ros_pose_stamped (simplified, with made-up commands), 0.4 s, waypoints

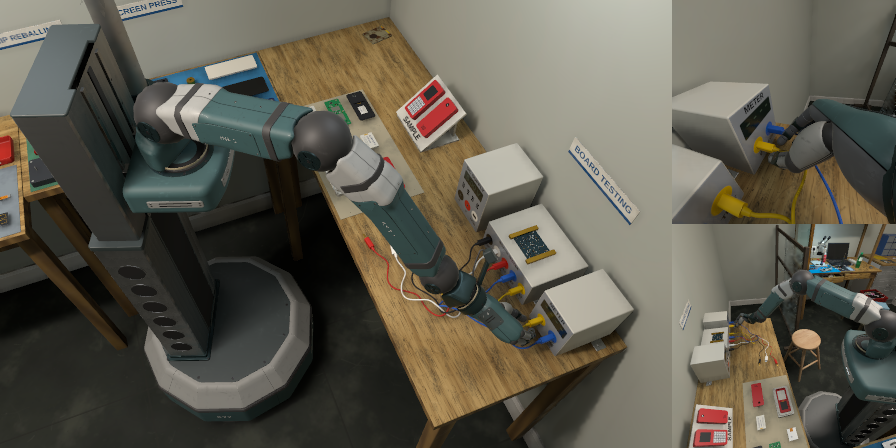R 766 -299 848, 68 25 -69, 36 -93 2, 6, tips 15 31 125, 16 62 125, 6 44 74. Base. Camera 394 -763 1908, -1 56 -83, 100 -1 -2
pose: {position: {x: 0.7659, y: -0.2994, z: 0.8482}, orientation: {x: -0.904, y: -0.170, z: -0.388, w: 0.064}}
gripper: {position: 0.0063}
thumb: {thumb_x: 0.0151, thumb_y: 0.0315, thumb_z: 0.1247}
index: {index_x: 0.0156, index_y: 0.0619, index_z: 0.1253}
middle: {middle_x: 0.0061, middle_y: 0.0437, middle_z: 0.0742}
base: {forward: 0.0000, left: 0.0000, turn_left: 0.000}

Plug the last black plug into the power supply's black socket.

pose: {position: {x: 0.7276, y: -0.3137, z: 0.9070}, orientation: {x: -0.907, y: -0.151, z: -0.389, w: 0.057}}
gripper: {position: 0.0060}
thumb: {thumb_x: 0.0150, thumb_y: 0.0316, thumb_z: 0.1247}
index: {index_x: 0.0159, index_y: 0.0622, index_z: 0.1257}
middle: {middle_x: 0.0057, middle_y: 0.0436, middle_z: 0.0742}
